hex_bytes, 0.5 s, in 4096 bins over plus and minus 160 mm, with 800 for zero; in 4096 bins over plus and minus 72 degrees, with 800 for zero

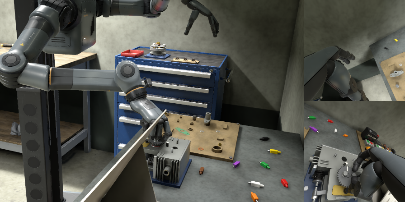R 29 433 909, 5 100 -2, 70 -5 -71, 3, tips 18 33 107, 25 60 108, 6 45 63, -14 43 57. L 211 159 1391, 0 100 0, -100 0 9, 96, tips 17 13 122, 29 -106 123, 6 -107 125, -18 -107 121. Base. Camera 522, 1 32 95, 100 -4 0

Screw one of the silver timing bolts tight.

8197FD801821842318FA08008008008008008008007EE8788007E4867800800800800800800000800800800800800800800800800800800800800800800
